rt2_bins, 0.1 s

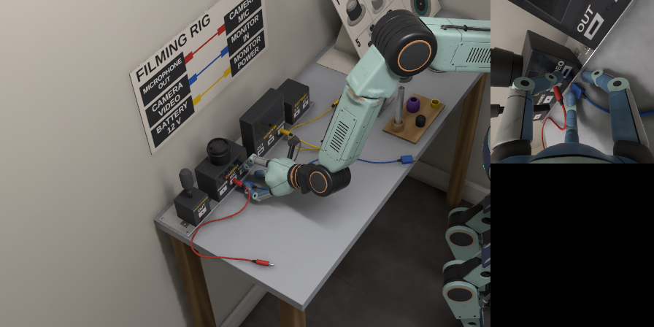R 621 194 33, 83 -31 -47, -44 16 -88, 35, tips 0 -25 146, 22 13 147, -23 11 146. Base. Camera 233 1287 1309, 24 -64 -73, -96 -25 -9

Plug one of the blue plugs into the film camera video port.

0 129 130 126 130 133 138 185 128 128 128 128 128 128 128 128 128 128 128 128
